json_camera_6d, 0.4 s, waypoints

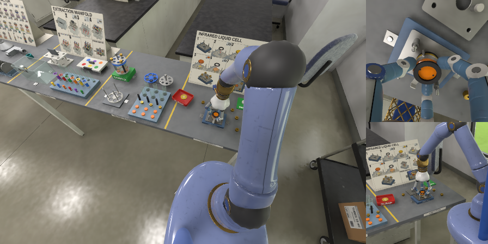R 178 -42 794, -1 53 85, 95 27 -16, 36, tips 0 -26 146, 23 12 146, -23 13 146. Base. Camera 701, 0 -53 -85
{"arm": {"position": [0.178, -0.042, 0.794], "rotation": [0.311, -0.805, 0.505, 0.950, 0.269, -0.157], "gripper": 0.036, "thumb": [0.000, -0.026, 0.146], "index": [0.023, 0.012, 0.146], "middle": [-0.023, 0.013, 0.146]}, "base": [0.000, 0.000, 0.000]}

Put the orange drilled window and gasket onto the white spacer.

{"arm": {"position": [0.178, -0.041, 0.795], "rotation": [0.312, -0.804, 0.506, 0.950, 0.270, -0.157], "gripper": 0.021, "thumb": [0.000, -0.020, 0.144], "index": [0.014, 0.011, 0.144], "middle": [-0.015, 0.008, 0.143]}, "base": [0.000, 0.000, 0.000]}
